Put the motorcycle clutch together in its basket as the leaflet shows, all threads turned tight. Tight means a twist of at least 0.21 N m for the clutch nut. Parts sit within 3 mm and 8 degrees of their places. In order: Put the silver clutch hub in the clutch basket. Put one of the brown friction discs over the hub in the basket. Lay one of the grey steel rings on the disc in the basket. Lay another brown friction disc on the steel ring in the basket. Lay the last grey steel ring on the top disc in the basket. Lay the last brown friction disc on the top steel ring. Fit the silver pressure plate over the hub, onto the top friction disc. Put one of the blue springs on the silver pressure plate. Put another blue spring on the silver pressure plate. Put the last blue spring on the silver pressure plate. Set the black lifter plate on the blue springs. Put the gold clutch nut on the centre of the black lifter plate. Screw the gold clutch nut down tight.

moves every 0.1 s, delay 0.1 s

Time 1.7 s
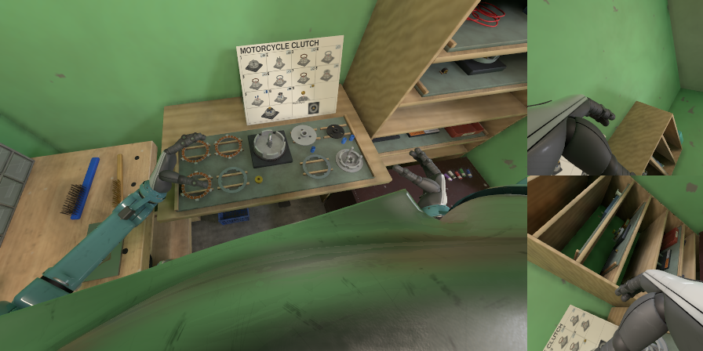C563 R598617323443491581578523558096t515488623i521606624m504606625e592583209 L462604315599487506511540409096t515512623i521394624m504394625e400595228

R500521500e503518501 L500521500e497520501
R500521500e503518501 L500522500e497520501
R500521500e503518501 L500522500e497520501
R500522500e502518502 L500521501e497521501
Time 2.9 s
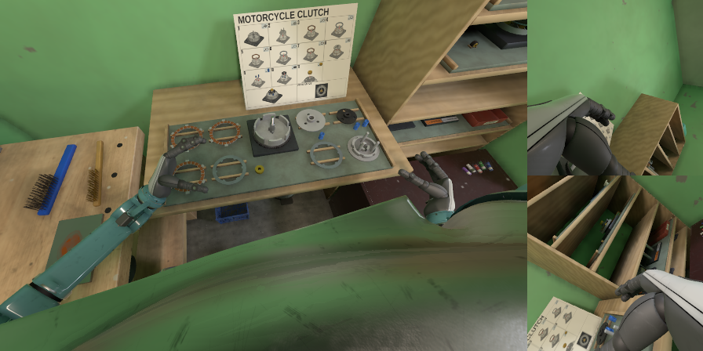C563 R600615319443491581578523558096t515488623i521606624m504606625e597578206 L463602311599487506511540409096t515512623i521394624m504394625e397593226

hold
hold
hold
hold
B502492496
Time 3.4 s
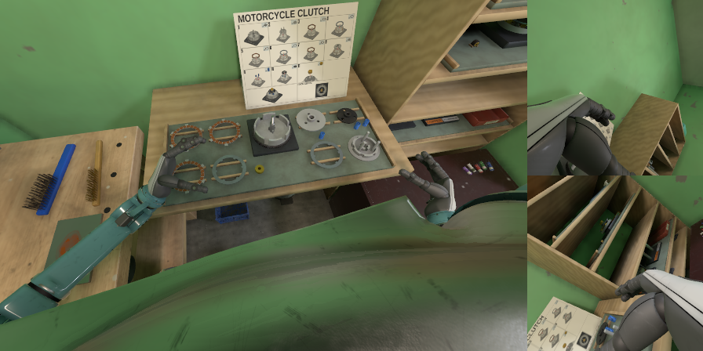C563 R600614319443491581578523558096t515488623i521606624m504606625e598578206 L463602311599487506511540409096t515512623i521394624m504394625e396594226

L500500499 B506478488
B509463479
B511453474
B512449473
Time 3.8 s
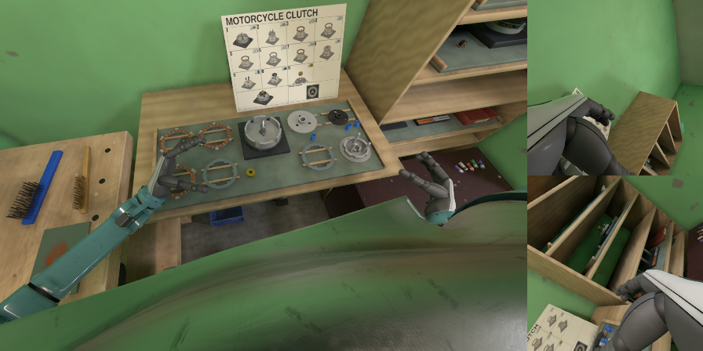C563 R600614319443491582579522558096t515488623i521606624m504606625e599578206 L463602310599486506511540409096t515512623i521394624m504394625e397594226

B511453474
B509463479
B505478488
hold
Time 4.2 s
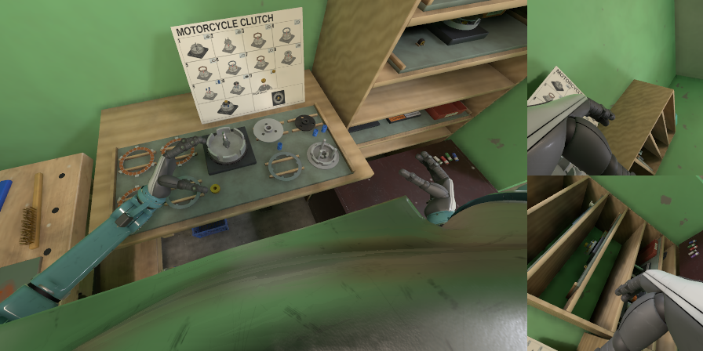C563 R599615319443491581578523558096t515488623i521606624m504606625e599577206 L463602310599487506511540409096t515512623i521394624m504394625e397594227

hold
hold
hold
hold
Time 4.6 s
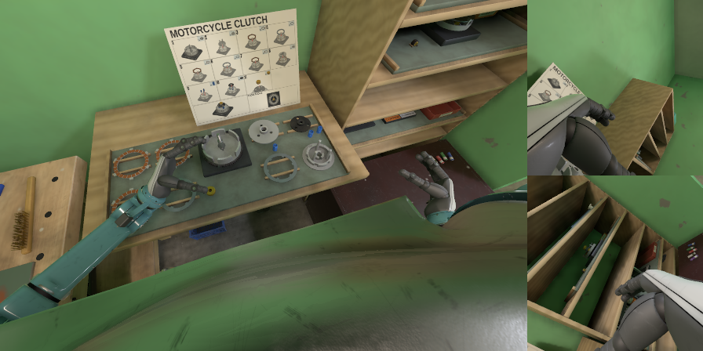C563 R600614319443491581578522558096t515488623i521606624m504606625e599578207 L463602310599486506511540409096t515512623i521394624m504394625e397594226

hold
hold
hold
hold
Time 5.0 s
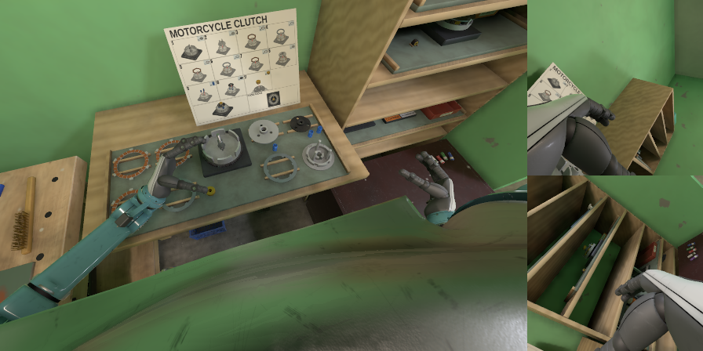C563 R600614319443491581578523558096t515488623i521606624m504606625e598578206 L463602310599487506511540409096t515512623i521394624m504394625e396594226

hold
L499500502501499501500
L496500505501496503500
L493499509502494505500e496497500
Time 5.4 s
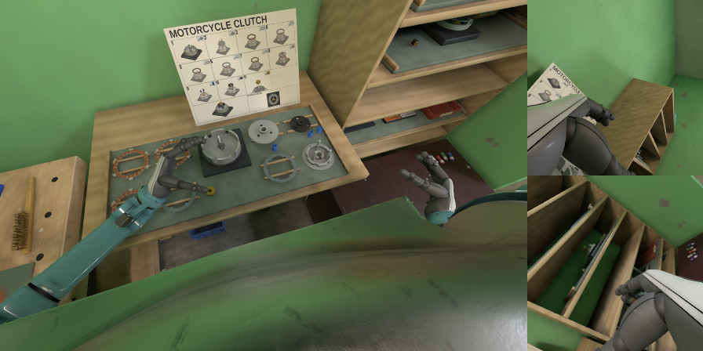C563 R600615319443491581578523558096t515488623i521606624m504606625e598578206 L463602311599487506511541409096t515512623i521394624m504394625e396594226

L490499512503491507500e494495501
L487500516504488509500e493494501
L484501519505486512500e492493500
L482501521505485515500e491492500
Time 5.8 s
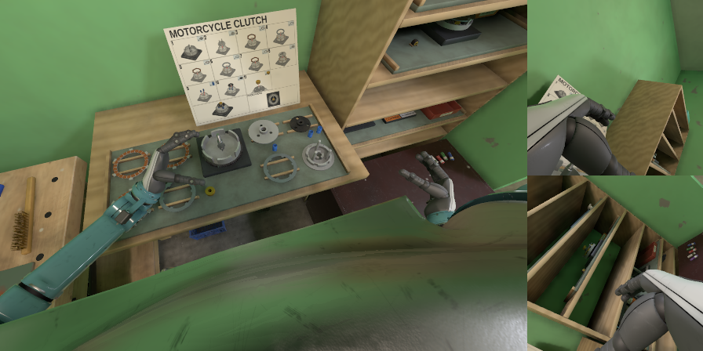C563 R600615319443491581578523558096t515488623i521606624m504606625e598578206 L459602316598496518518546413096t515512623i521394624m504394625e394592226

L478502523504484518500e490490500
L475503523504483521500e489489499
L473505522503483523500e488488499
L472506520501485526500e487487499
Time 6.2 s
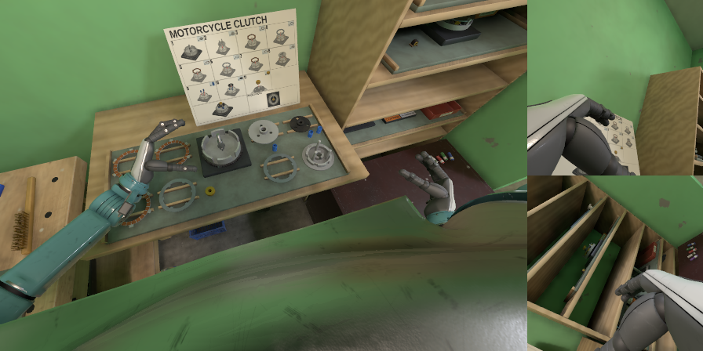C563 R600615319443491581578523558096t515488623i521606624m504606625e598578206 L450604326590518540524557421096t515512623i521394624m504394625e390588226

L471508517500487528500e487486498
L470509513499489530500e487485497
L470511508497492532500e487484497
L472511503495496533500e487484497
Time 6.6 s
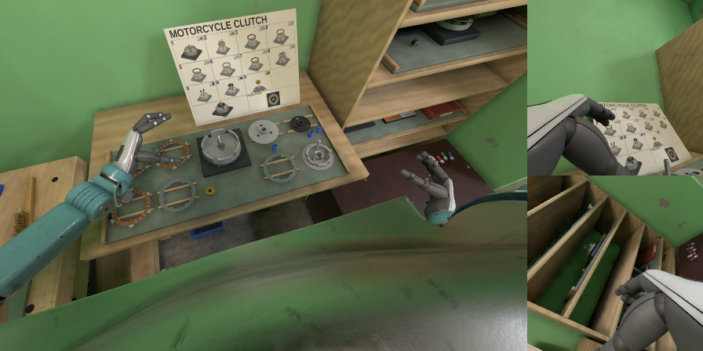C563 R600615319443491581578523558096t515488623i521606624m504606625e598578206 L438608333570545555517564425096t515512623i521394624m504394625e384582225

L474511497494500534500e487484496
L476510491493504533500e488483496
L479509486492509532500e489482496
L483508481492513530500e489482496
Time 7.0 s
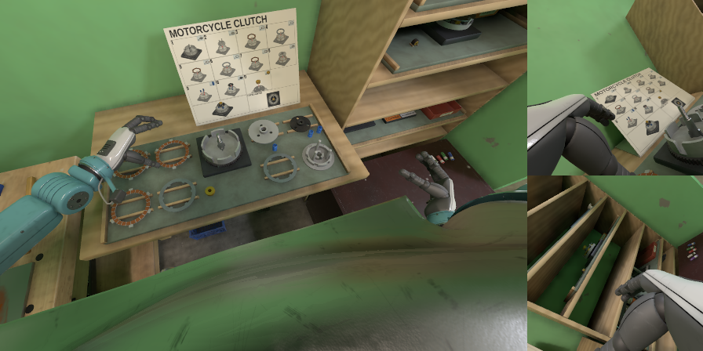C563 R600614319443491581578523558096t515488623i521606624m504606625e598578206 L424614333535579551485558420096t515512623i521394624m504394625e379575224

L486506477493516528500e490483495
L489504475493518526500e491483495
L491500474493521524500e492484496
L494499472493522521500e493485496
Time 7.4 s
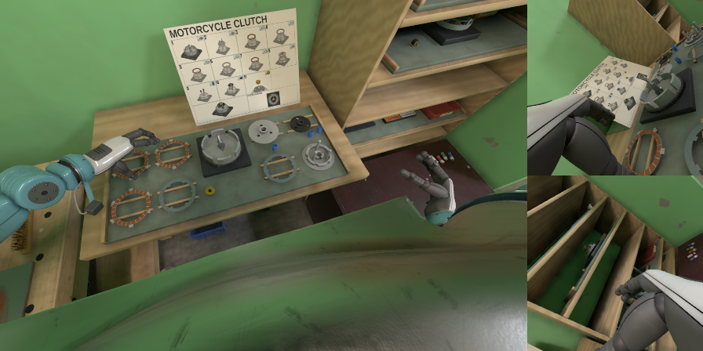C563 R600615319443491581578523558096t515488623i521606624m504606625e598578206 L417617323509592537448536422096t515512623i521394624m504394625e375568222

L496497473495523517500e494486495
L497496474496522514500e495487495
L498495476496521512500e495489496
L499495478497520509500
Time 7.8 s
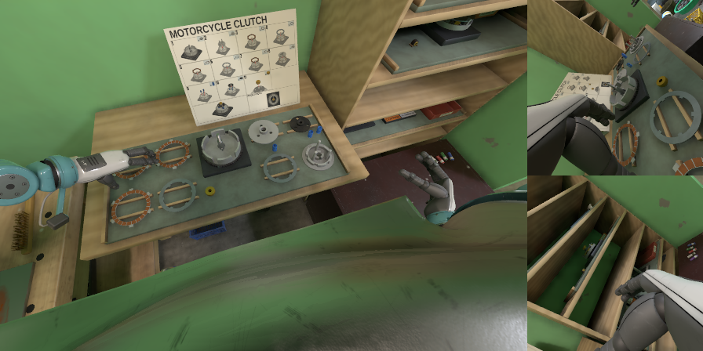C563 R600615319443491581578523558096t515488623i521606624m504606625e598578206 L415617312494595529420513442096t515512623i521394624m504394625e372562219

L500495481498517507500
L500495485498514505500
L500496489498511504500
L500498493499507502500
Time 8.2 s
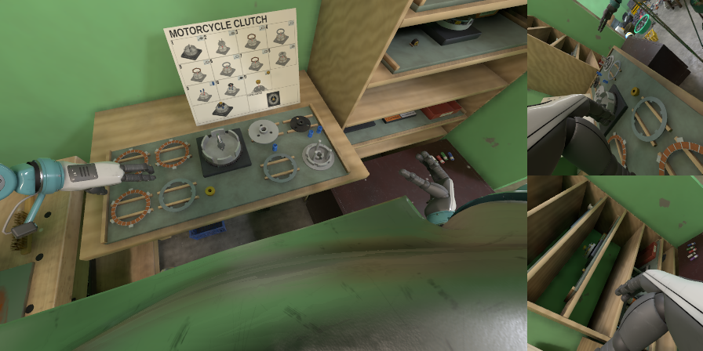C563 R600614319443491581578523558096t515488623i521606624m504606625e598578206 L414614303491595528407502464096t515512623i521394624m504394625e371558218

L500499496
L500500498500501500500
hold
hold
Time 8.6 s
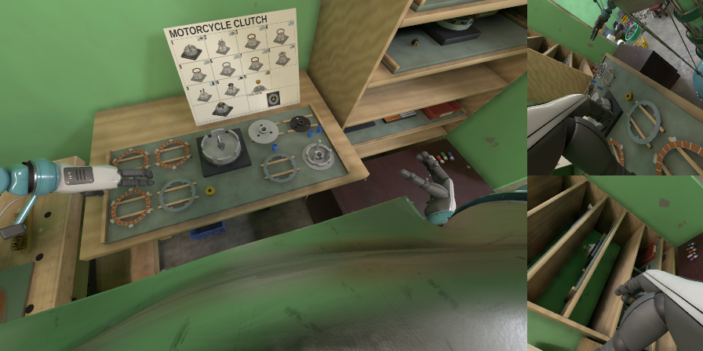C563 R600614319443491581578523558096t515488623i521606624m504606625e598578206 L414613301491596528405500470096t515512623i521394624m504394625e370557217

hold
R498500502500499499500
R491499509500497498500
R481498519501494496500e508506514
R469496529502491493500e513509522
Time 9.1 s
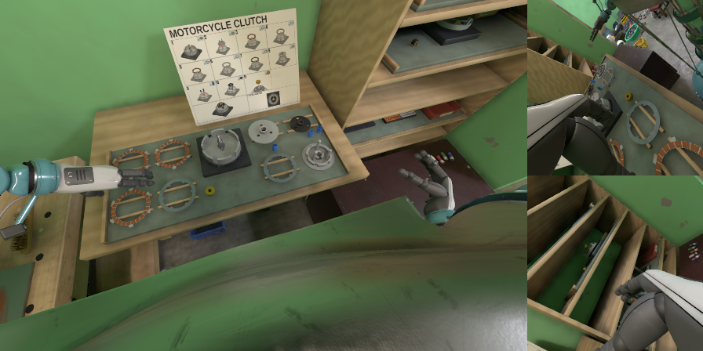C563 R598614320441492580578522559096t515488623i521606624m504606625e599578207 L414613301491596528405499470096t515512623i521394624m504394625e370557217

R459494536502487490500e517511530
R448491540503484486500e519511537
R439487541504481482500e522509545
R432484539506478478500e524506552
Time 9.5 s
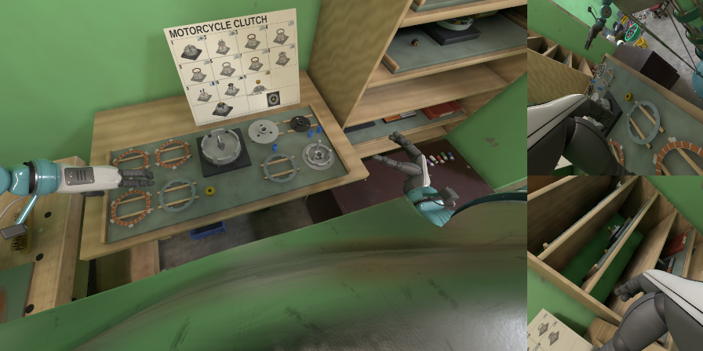C563 R581612334427498569568509572096t515488623i521606624m504606625e605583219 L414614301491596528405499470096t515512623i521394624m504394625e370557217

R429482533508475474500e524501558
R429481525510473469500e524494562
R433482516513472465500e524485564
R440486507515471462500e522477564
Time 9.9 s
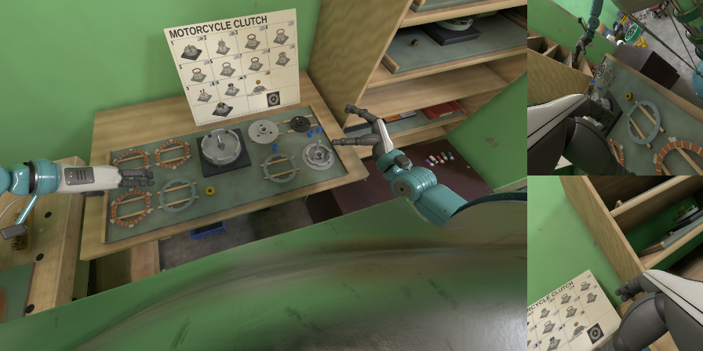C563 R551606346412522542538480590096t515488623i521606624m504606625e614584242 L414614301491596528405499470096t515512623i521394624m504394625e370557217

R452491500517472460500e520468561
R467496495519473459500e518461555
R483500492519473459500e515455548
R497503491519474459500e513451539
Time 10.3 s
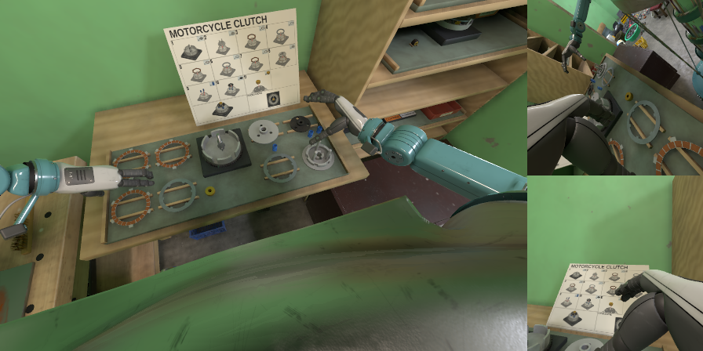C563 R531604347425563519481452585096t515488623i521606624m504606625e622573267 L414614301491596528405499470096t515512623i521394624m504394625e371557217

R509504492518476461500e510450531
R519504493516479464500
R526503495513482467500
R528501496511484472500
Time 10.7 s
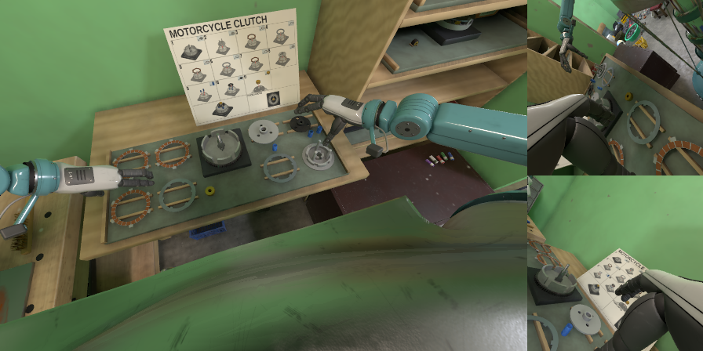C563 R534606344458589518434457561096t515488623i521606624m504606625e626553280 L414613301491596528405499470096t515512623i521394624m504394625e371557217

R526500497509487477500
R523499498506490482500
R517498499504494487500
R510499499502497492500
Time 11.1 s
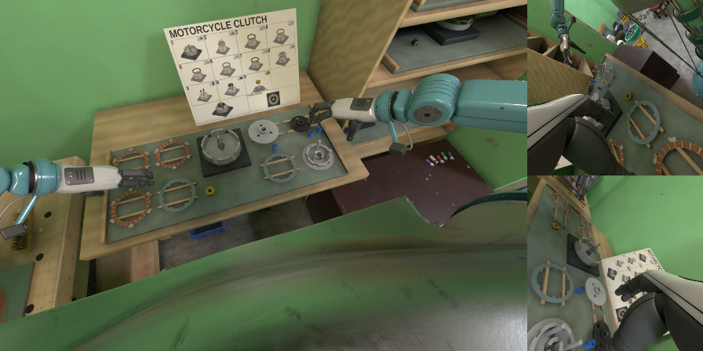C563 R547607343492596528409481537096t515488623i521606624m504606625e628538282 L414614301491596528405500470096t515512623i521394624m504394625e371557217

R504500499
hold
hold
hold
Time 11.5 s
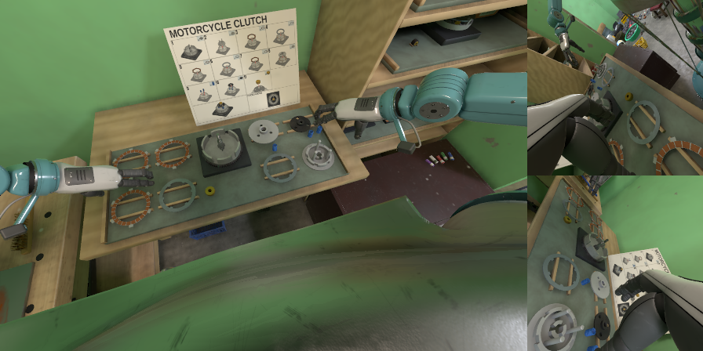C563 R550606342498596529407487534096t515488623i521606624m504606625e628535282 L414614301491596528405500470096t515512623i521394624m504394625e371557217

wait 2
R500505500e500506500 L500505500e501510500
R500514500e500512501 L500514500e502521500
R499521501e499517503 L501522500499500500500e502529500
R500526500e499518504 L500525501e502530500
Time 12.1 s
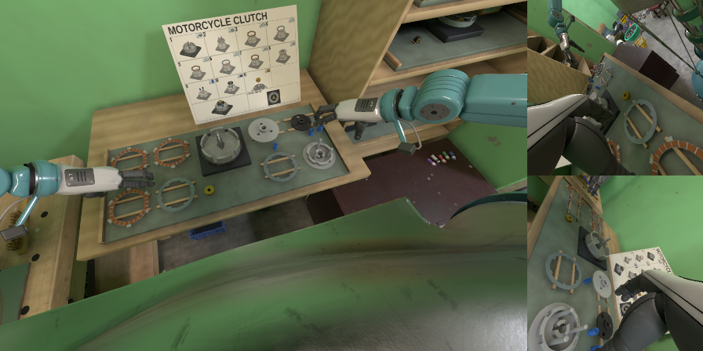C563 R550607342498596529407487535096t515488623i521606624m504606625e628536282 L415614301491596528405500470096t515512623i521394624m504394625e371559217

R500526500e499518504 L500526501e502529500
R500522500e499515504 L500523500e501526499
R500515500e499508504 L500515499e499522499
Re499501503 Le499514499
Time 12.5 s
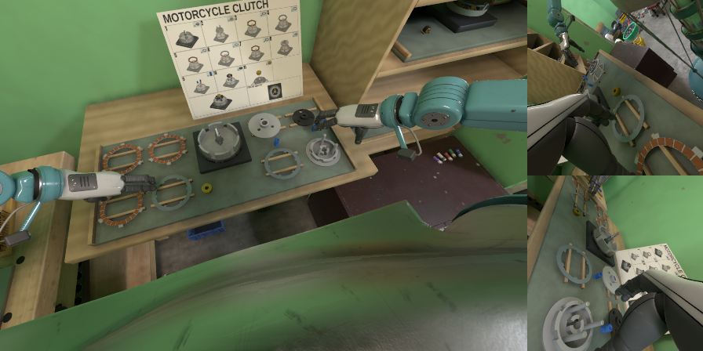C563 R551608339498596529407487535096t515488623i521606624m504606625e628533281 L415615298491596527405499470096t515512623i521394624m504394625e373561214

L499501500501500500500
L500499500
hold
hold
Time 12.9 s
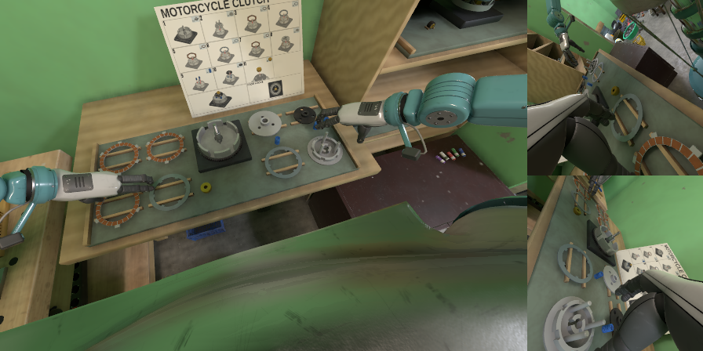C563 R551606339498596529407487535096t515488623i521606624m504606625e628531281 L415613297491596528405500470096t515512623i521394624m504394625e373562213

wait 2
Ri501500500
Ri502500500m501500500
Rm502500500
Ri502500500m502500500
hold
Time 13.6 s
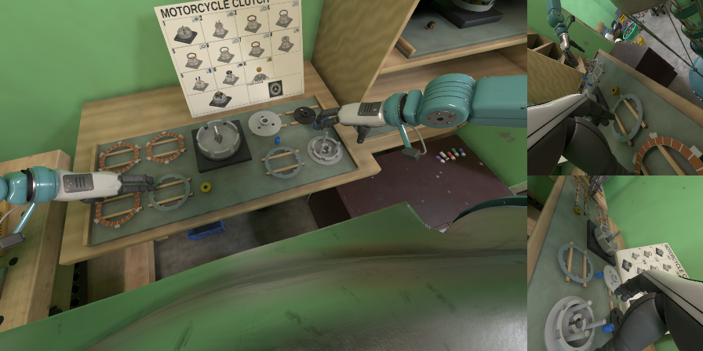C563 R551606339498596529407487535096t515488623i523605624m505606625e628531281 L416613297491596528405500470096t515512623i521394624m504394625e373562213

hold
hold
hold
hold
Li501500500
Li502500500m501500500
Lm502500500
Li502500500
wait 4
Rt500505501i500492501m500494500
Rt500510501i500486501m500489500
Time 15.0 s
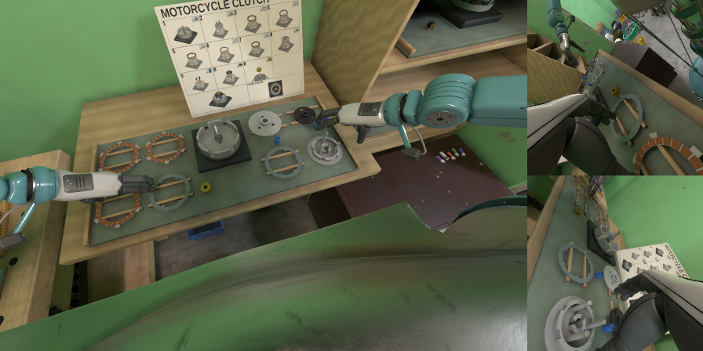C563 R551606339498596529407487535096t515488623i524605624m506606625e628531281 L416613297491596528405500470096t515512623i524395624m506394625e373562213

Rt500512501i500486501m500488500
Rt500513500i500489500m500488500
Rt500511500i500496500m500489500
Rt500505500i500496500m500495500
